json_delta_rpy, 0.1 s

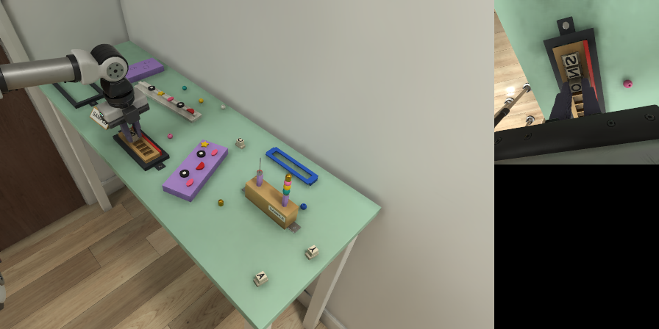R 741 213 45, 8 5 -100, 93 -36 5, 17. Base. Camera 251 -358 629, 64 30 -71, 43 -90 1

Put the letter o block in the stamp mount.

{"arm": {"position": {"x": 1.1, "y": 0.7, "z": -1.7}, "rotation": {"roll": -0.7, "pitch": 1.1, "yaw": 0.0}, "grip": 0.00}}
